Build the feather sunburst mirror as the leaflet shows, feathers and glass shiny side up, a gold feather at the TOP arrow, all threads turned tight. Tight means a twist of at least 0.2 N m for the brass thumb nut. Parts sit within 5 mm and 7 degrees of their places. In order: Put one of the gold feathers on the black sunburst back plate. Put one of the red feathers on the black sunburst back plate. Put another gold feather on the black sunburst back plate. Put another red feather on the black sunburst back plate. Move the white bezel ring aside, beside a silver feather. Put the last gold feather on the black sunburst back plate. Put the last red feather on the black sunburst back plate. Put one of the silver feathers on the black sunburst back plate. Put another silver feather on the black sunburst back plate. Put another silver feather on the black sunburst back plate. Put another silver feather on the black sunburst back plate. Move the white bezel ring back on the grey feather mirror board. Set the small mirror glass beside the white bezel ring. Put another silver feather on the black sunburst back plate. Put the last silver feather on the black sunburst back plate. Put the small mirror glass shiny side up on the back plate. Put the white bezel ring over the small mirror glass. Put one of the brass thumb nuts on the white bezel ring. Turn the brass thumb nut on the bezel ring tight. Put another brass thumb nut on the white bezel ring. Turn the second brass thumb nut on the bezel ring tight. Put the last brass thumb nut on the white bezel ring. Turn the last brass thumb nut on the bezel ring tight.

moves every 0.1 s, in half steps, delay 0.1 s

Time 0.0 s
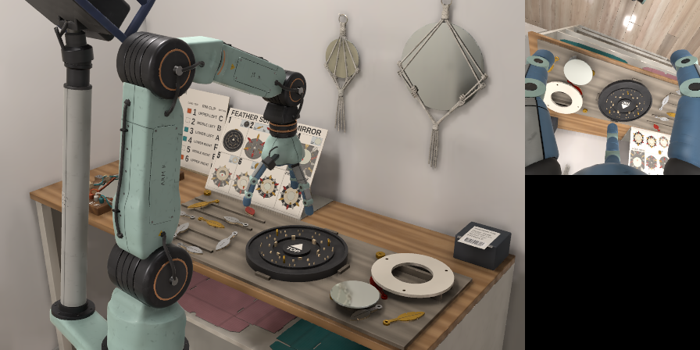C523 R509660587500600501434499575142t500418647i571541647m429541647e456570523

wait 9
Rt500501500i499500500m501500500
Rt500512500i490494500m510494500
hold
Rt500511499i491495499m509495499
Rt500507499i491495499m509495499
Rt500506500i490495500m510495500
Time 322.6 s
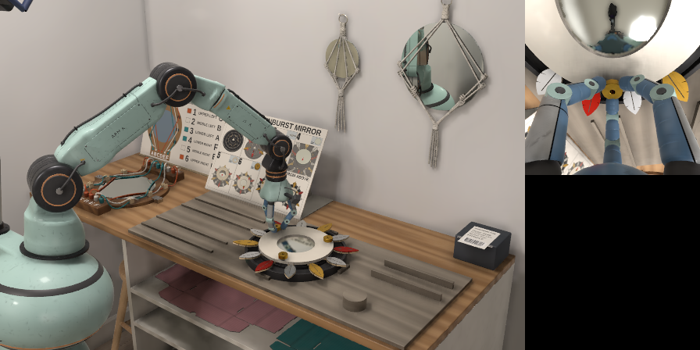C523 R505727686500600500401500487021t500482646i515509647m483510646e441613657

R500498500500502500500t500509497i488493494m511495495
R500498500500516500500t500510496i487493493m513494494
R500498500500536498500
R498500500500566498500m512493494
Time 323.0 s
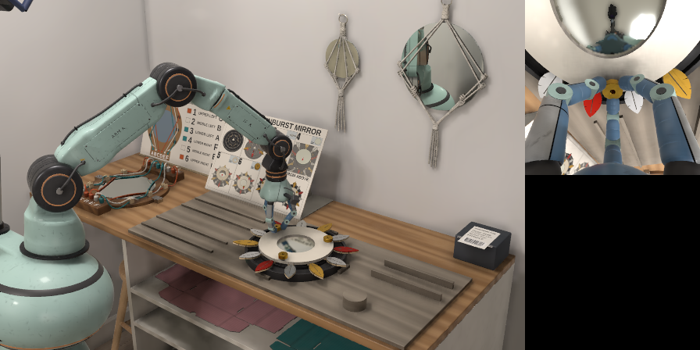C523 R505727686500600500400500501020t500483646i516508647m484511646e441613657

R498498500502592500500m512492494
R500498500502604500500
R500500502500606500500
R498498502500606500500
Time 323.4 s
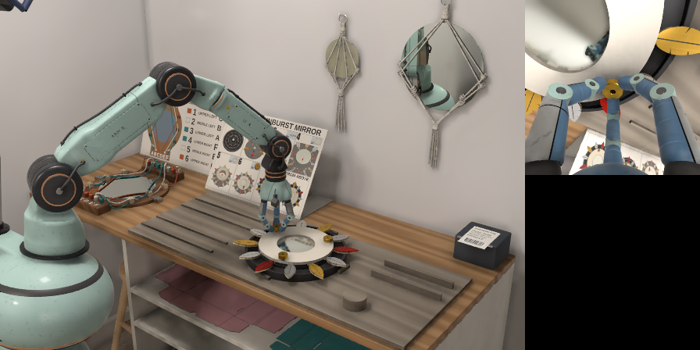C523 R505727686500600500428500569020t500483646i516508647m484510646e441613657

R500498502500606500500i485495493m511492494
R500498502500608500500
R500498502502606500500
R500498502502604500500
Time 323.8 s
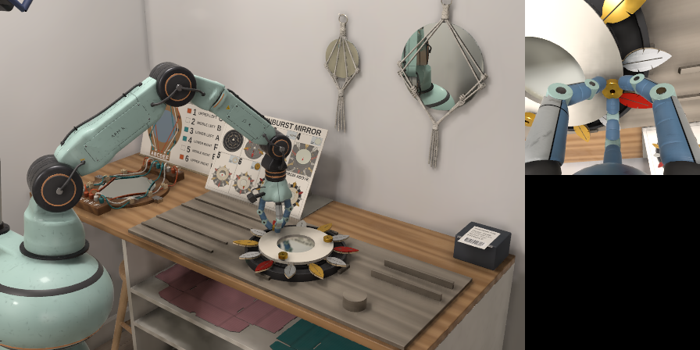C523 R505727686500600500500500600020t500482647i516508647m484510646e441613657

R500498502500606500500
R502498502500606500500
R502498500500608498500
R502498500500606498500
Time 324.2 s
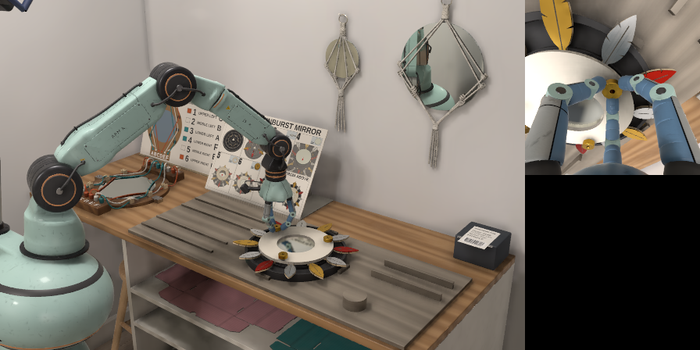C523 R505727686500600500573500569020t500482647i516508647m484510646e441613657

R502498500502604500500
R502498500502606500500
R502498500500606498500i486496493m511492494
R502498500500606498500
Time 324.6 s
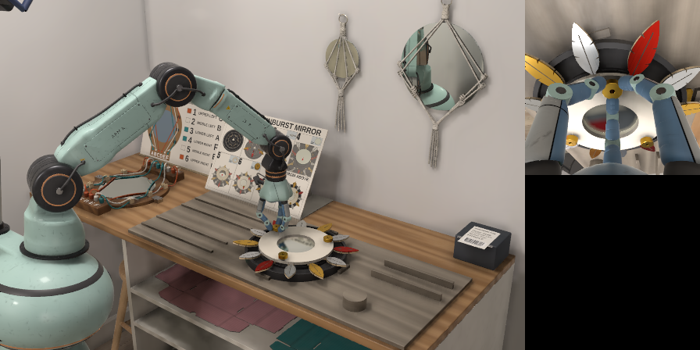C523 R505727686500600500600500495020t500482647i515508647m484510646e441613657

R502498500502606500500
R502498498502606500500
R500498498500606500500
R500498498500606500500
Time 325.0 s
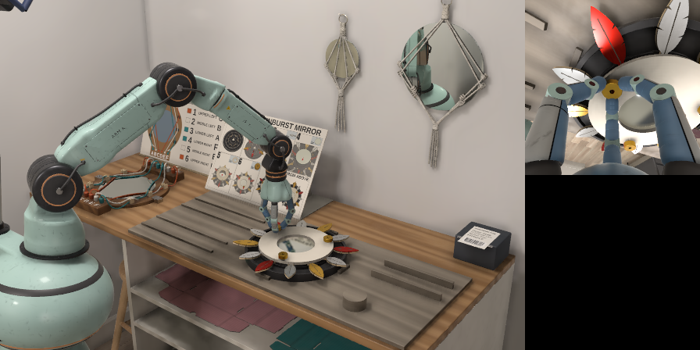C523 R505727686500600500565500424020t500482647i515509647m483509646e441614657

R500498498500606500500
R500498498500606498500
R500498498500606498500
R500498500500606500500
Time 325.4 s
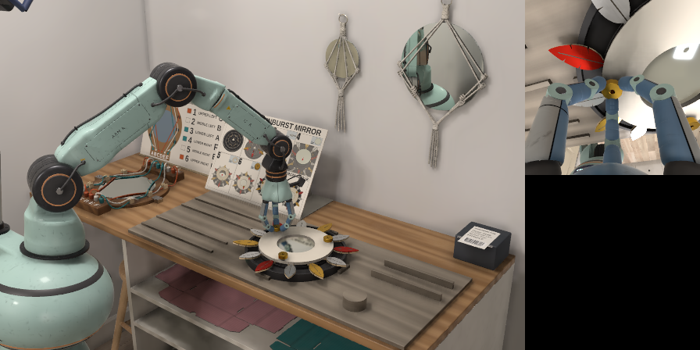C523 R506727686501600500490500400020t500482647i515509647m483509646e441613657

R500498500500606500500
R498498498500606500500
R498498500500598500500
R498498500500560500500
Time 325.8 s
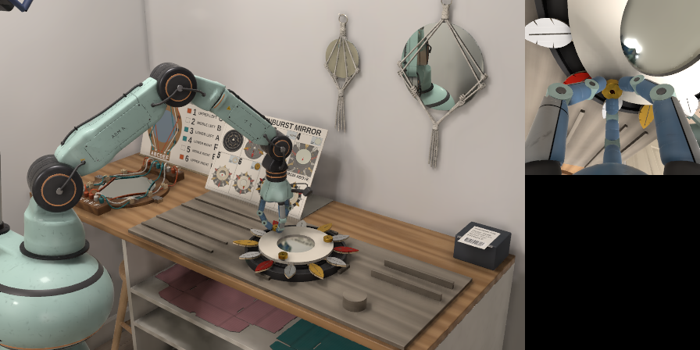C523 R506727686500600500423500437020t500482646i515509647m483509646e441614657

R498498500500520500500
R500498500500504500500
hold
R498498500500498500500t500507497i490496496m510494496
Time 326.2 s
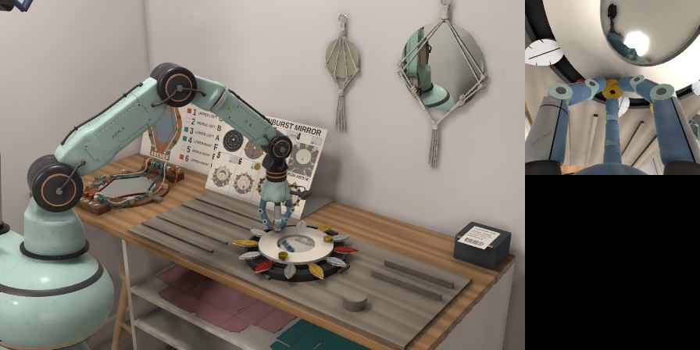C523 R506727686500600500417500444020t500482646i515509647m483509646e441614657

R498498502500494500500t500502499i497499499m503498499
R498498502500482500500t500499500i501501500m499501500
R498500502500446500500t500497500i503501500m497502500
R498500502500410500500t500496500i503502500m496502500
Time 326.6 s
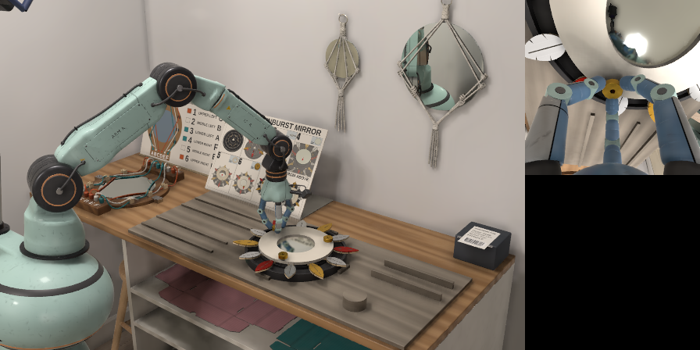C523 R505727686500600500430500429024t500480647i517511647m482510647e441613657

R498500500500394500500
R500500498500390500500m499500500
R500500500500390500500m501500500
R500500500498390500500t500499500i501500500
